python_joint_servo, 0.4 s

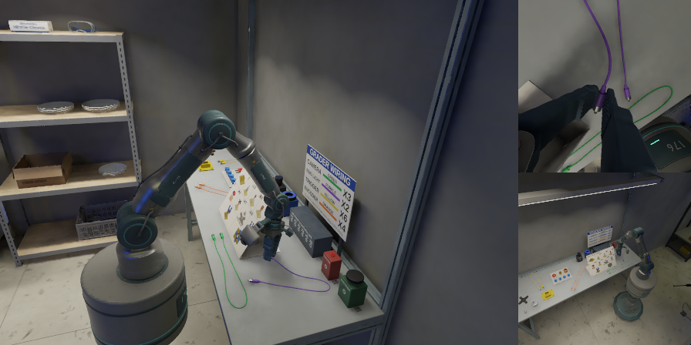R joints -20 36 112 -9 39 -115, 484 137 84, -9 -13 -99, -61 -78 16, 12. Torso joints 281. Base. Camera 391 -910 957, 4 90 -43, 100 -3 3
arm.servo_j([-0.343, 0.635, 1.960, -0.153, 0.676, -2.008])
arm.gripper.move(0.012)
torso.move(0.281)
base.move(0.000, 0.000, 0.000)

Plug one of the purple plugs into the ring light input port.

arm.servo_j([-0.320, 0.625, 1.834, 0.013, 0.789, -1.868])
arm.gripper.move(0.000)
